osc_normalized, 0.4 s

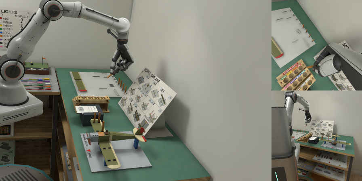R 620 -185 221, -46 8 -88, 87 -16 -47, 0, tips 21 56 176, 23 77 178, 9 64 89, -15 61 79, -31 60 72. Base. Camera -599 -1291 793, 74 56 -38, 64 -75 16

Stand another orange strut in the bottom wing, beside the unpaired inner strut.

[-0.367, -0.290, 0.001, -0.108, 0.163, -0.452, 1.00, 0.000, 0.000, 0.000, 0.000, 0.000, 0.000, 0.000, 0.000, 0.000, 0.000, 0.000, 0.000, 0.000, 0.000, 0.000, 0.000, 0.000, 0.000]
